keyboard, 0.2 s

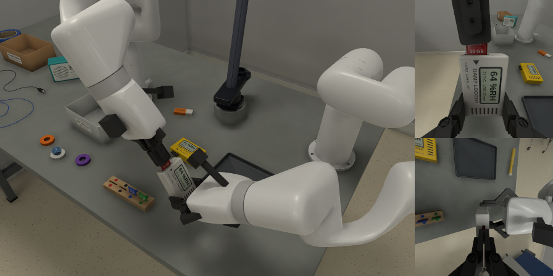R -103 469 486, 45 87 -20, 70 -49 -52, 1. L -45 560 457, -71 48 52, 59 0 81, 54. Camera 679, -1 66 75, 100 1 0

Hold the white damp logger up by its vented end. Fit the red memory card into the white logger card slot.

R> d2 f5 s1 x1 L> x9
